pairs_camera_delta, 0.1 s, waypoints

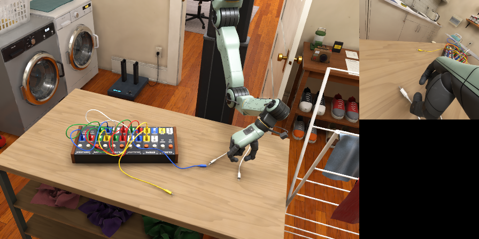R 254 174 1331, -9 85 52, -97 5 -24, 13, tips 22 34 129, 23 79 131, 8 53 89, -14 49 80. Base. Camera 993, 6 -79 -60

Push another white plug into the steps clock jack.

position x=+0 y=+1 z=+4 rotation rx=-3.6 ry=+2.8 rz=+4.7 grip=-1 thumb thumb_x=+0 thumb_y=+0 thumb_z=+0 index index_x=+1 index_y=-1 index_z=+0 middle middle_x=+0 middle_y=+0 middle_z=-1 ring ring_x=+0 ring_y=-1 ring_z=+0 | base forward=+0 left=+0 turn_left=+0.0
